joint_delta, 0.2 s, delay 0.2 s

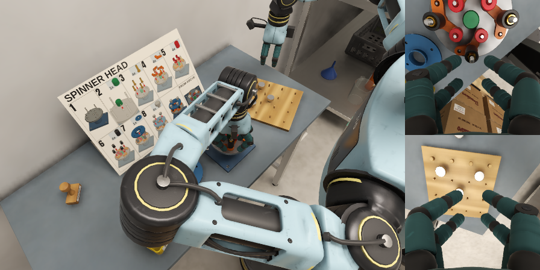R joints 106 69 -100 118 98 -92 122, 415 -276 175, 0 0 -100, 27 -96 0, 24, tips 19 -20 131, 19 21 131, -19 20 131, -19 -20 131. L joints 111 32 -107 122 -78 76 -63, 357 64 143, 0 -1 -100, -85 -53 1, 28, tips 18 22 131, 19 -22 131, -19 -22 131, -19 22 131. Torso joints 663. Base. Camera 184 406 739, 36 -44 -82, -82 -57 -5

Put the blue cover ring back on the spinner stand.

R501499500500500499500501i500500500m500500500r500500500 L535506531491553535485501t500500500i500500500m500500500r500500500 B500500500
